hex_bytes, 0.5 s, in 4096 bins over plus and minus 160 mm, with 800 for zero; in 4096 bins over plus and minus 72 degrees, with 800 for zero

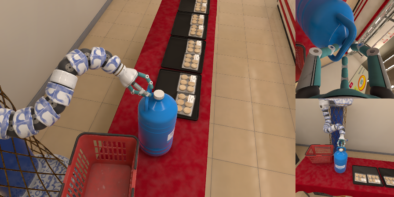R 14 773 750, 75 64 -15, 63 -77 -12, 38, tips 0 -26 147, 23 13 147, -24 14 146. Camera 1194, 1 74 68, 100 -2 0

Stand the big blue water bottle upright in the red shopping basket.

7F87E185F800800800DCB80087D80179F7C880284C7D8801
